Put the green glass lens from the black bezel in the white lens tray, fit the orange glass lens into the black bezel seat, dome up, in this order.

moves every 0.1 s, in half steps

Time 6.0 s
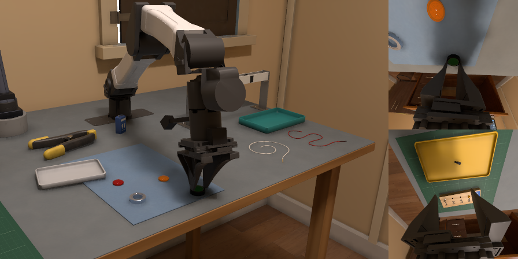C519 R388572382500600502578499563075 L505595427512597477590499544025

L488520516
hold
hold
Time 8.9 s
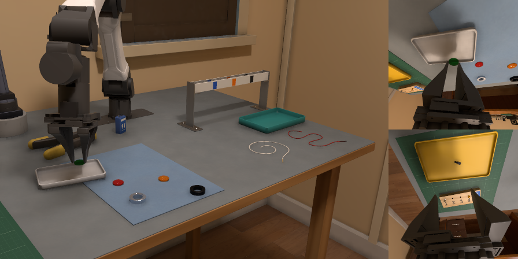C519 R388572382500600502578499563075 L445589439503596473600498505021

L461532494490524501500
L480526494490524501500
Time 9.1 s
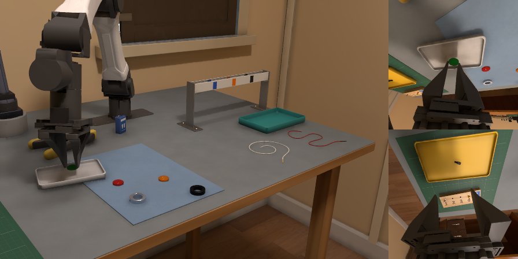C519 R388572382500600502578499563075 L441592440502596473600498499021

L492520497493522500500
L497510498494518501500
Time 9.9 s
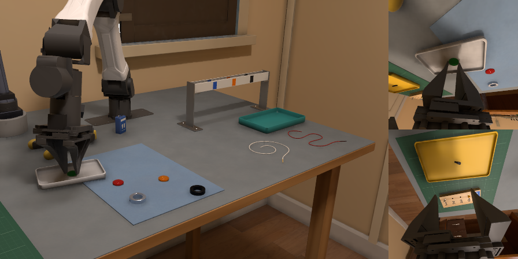C519 R388572382500600502578499563075 L441595440500596472600498492022

L504496498498498499500
hold
L504492498
L506466502498490499500
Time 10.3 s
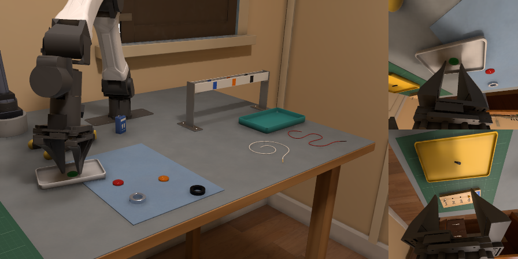C519 R388572382500600502578499563075 L441595440500596472600498492031

L514440504497484498500
L540424500494482498500
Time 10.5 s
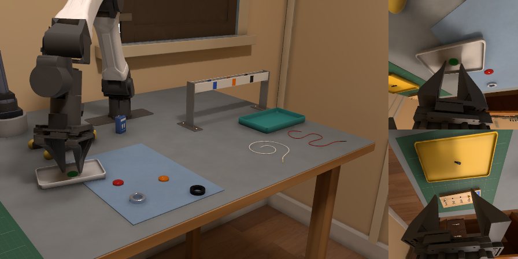C519 R388572382500600502578499563075 L441595440500596473600498493031

L573416489490480501500
L610432479486478500500
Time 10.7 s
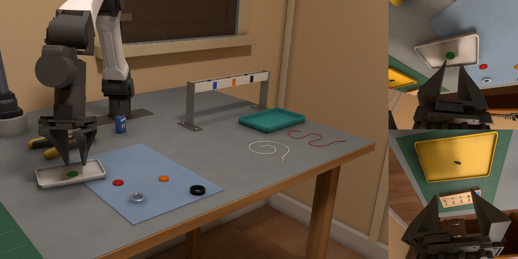C519 R388572382500600502578499563075 L445589440502596471600498499031

L634458475487478501500
L640490484493480500500
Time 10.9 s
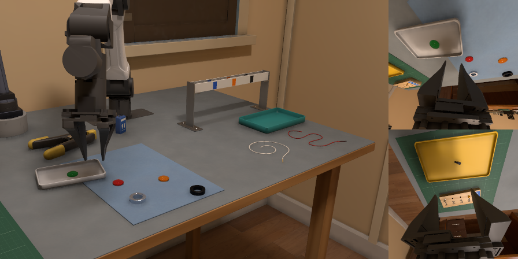C519 R388572382500600502578499563075 L456587438504595469600498507031

L636506491497484501500
L627510490499484502500
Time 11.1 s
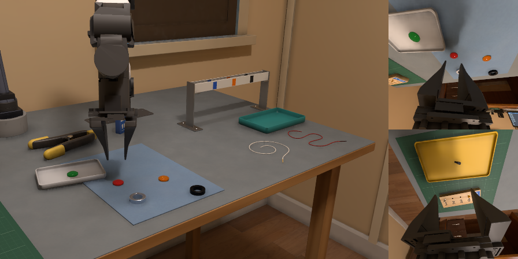C519 R388572382500600502578499563075 L467586439506595468599498513031

L622514490499484502500
L615516487497484501500
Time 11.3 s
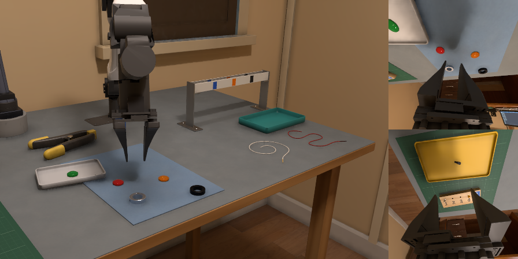C519 R388572382500600502578499563075 L476587438508595468598498519031

L604520485496482500500
L582528486494480498500
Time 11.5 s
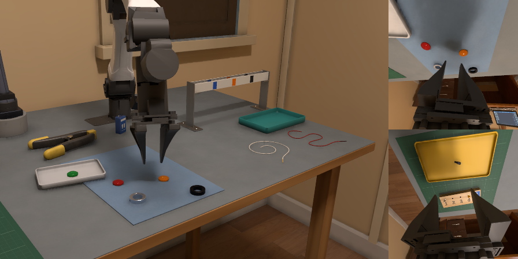C519 R388572382500600502578499563075 L484588439510594469597497524031

L561540486495476497500
L535546494497476498500
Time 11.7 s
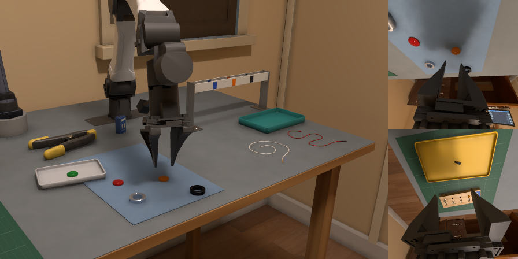C519 R388572382500600502578499563075 L489590438512594468596497529031

L517546499500476500500
L507542504
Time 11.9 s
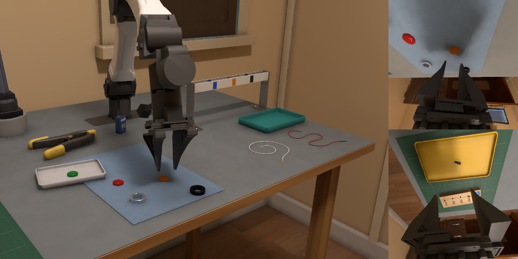C519 R388572382500600502578499563075 L490591438514594468594497533031

L503536507504486500500
hold
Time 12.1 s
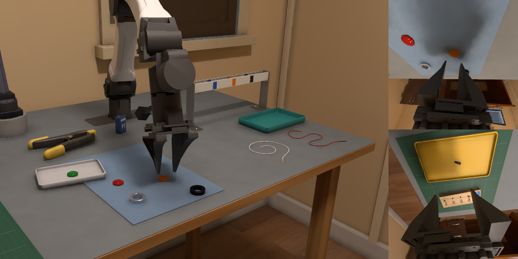C519 R388572382500600502578499563075 L489593438514594468594497535031

hold
hold
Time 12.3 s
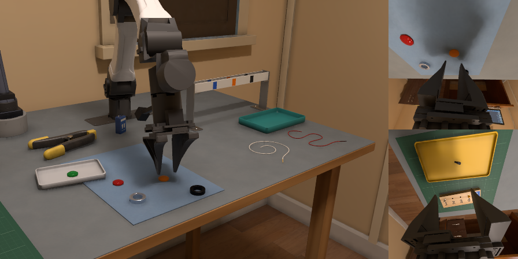C519 R388572382500600502578499563075 L490593438515594468593497536031

hold
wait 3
L500522507502498501500
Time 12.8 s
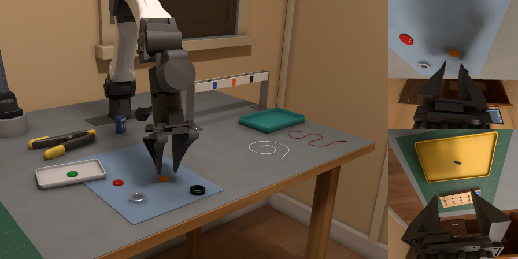C519 R388572382500600502578499563075 L490593438515594468593497536031

L499524509502500501500
L496530514
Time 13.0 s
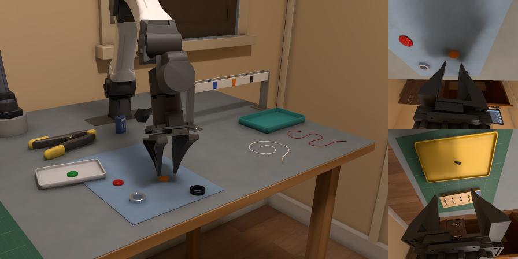C519 R388572382500600502578499563075 L490594438515594469593497536031

L493530519506500502500
L493528519506500502500
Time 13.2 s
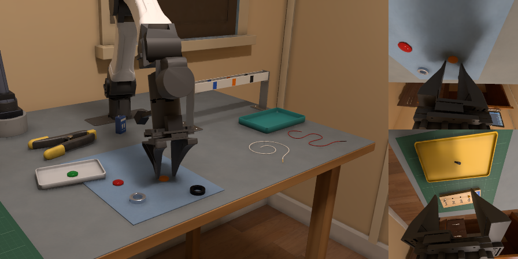C519 R388572382500600502578499563075 L489596440514594470593497536031

L493524519506500502500
L495520516
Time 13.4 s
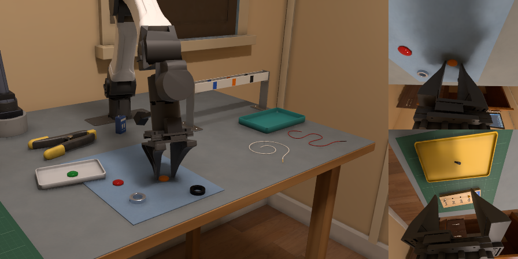C519 R388572382500600502578499563075 L488597441514595471593497536031

L497516512
hold
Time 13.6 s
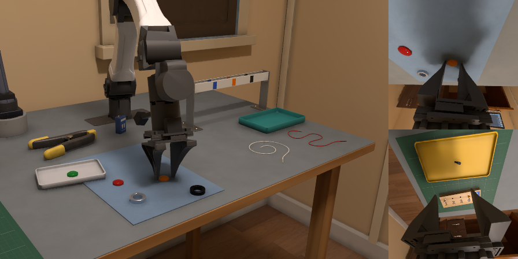C519 R388572382500600502578499563075 L488597441514595471593497536031

hold
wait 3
L497516512504500500497
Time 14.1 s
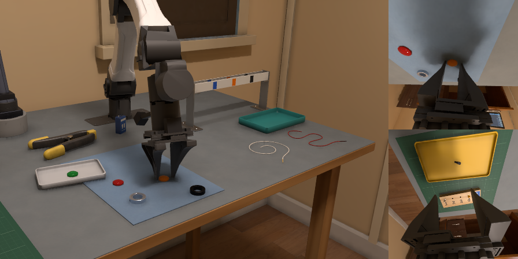C519 R388572382500600502578499563075 L488597441514595471593497536031

hold
L497516512504500500497
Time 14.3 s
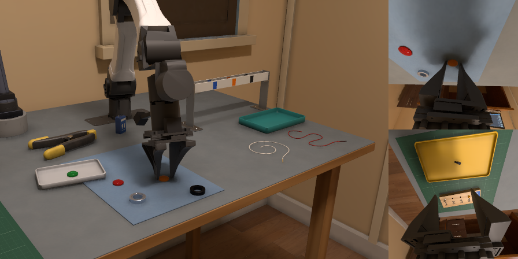C519 R388572382500600502578499563075 L488597441514595471593497536028

hold
L499516513504500500497
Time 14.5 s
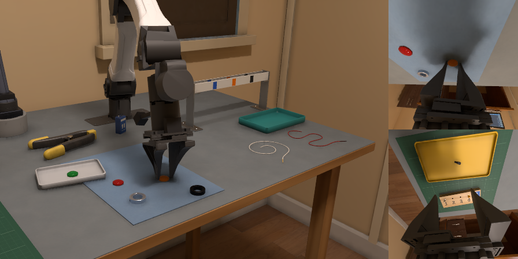C519 R388572382500600502578499563075 L488597441514595471593498536026

hold
L499516513504500500497
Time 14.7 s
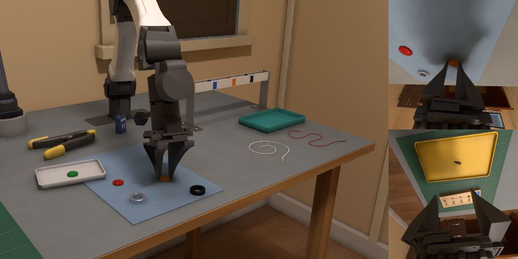C519 R388572382500600502578499563075 L488597441514595471593498536023

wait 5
L500476514503496502500
L506442513503494502500
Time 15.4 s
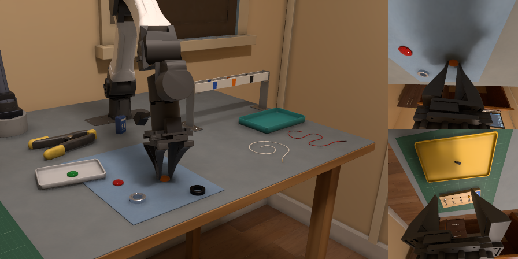C519 R388572382500600502578499563075 L488597441514595470593498536022

L528438496506494502500
L557442470508494503500
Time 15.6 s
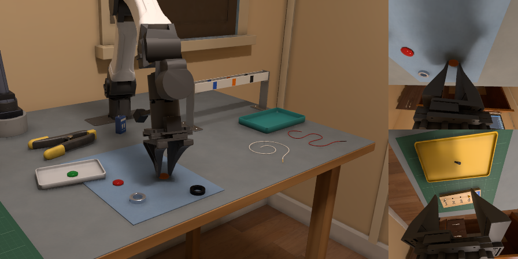C519 R388572382500600502578499563075 L488595442513595473593498536022

L585460440503492499500
L593500435504492500500
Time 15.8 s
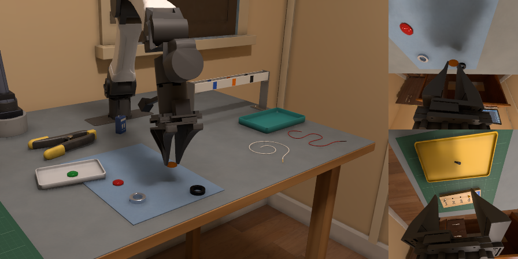C519 R388572382500600502578499563075 L495586435516593468592498539022

L578534455509492501500
L558544468510492504500
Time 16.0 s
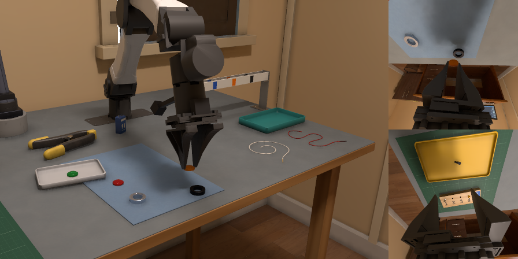C519 R388572382500600502578499563075 L502587429518593467591497541022

L534546479507492504500
L517542487502492504500
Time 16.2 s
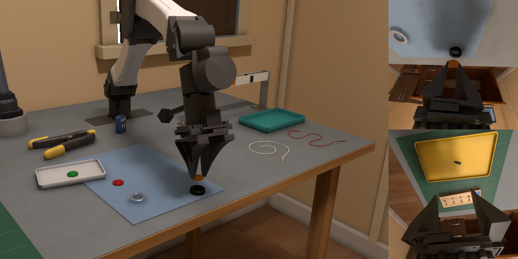C519 R388572382500600502578499563075 L506590426518593469590497543022

L505536496
hold
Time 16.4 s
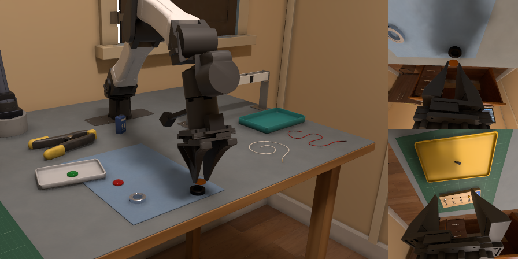C519 R388572382500600502578499563075 L506591426518593469590497544022

L502528501
hold
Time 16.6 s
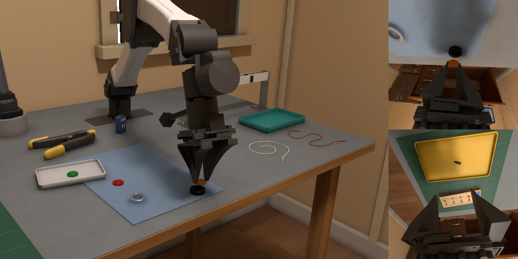C519 R388572382500600502578499563075 L506591425518593469590498544022

L501526503503496502500
hold
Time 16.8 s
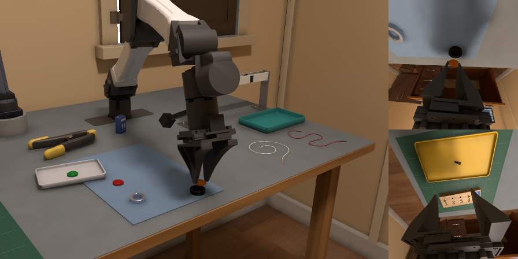C519 R388572382500600502578499563075 L506591425518593469590498544022

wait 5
L504512498501498498500
L506504494498498496500
L504512500502500497500
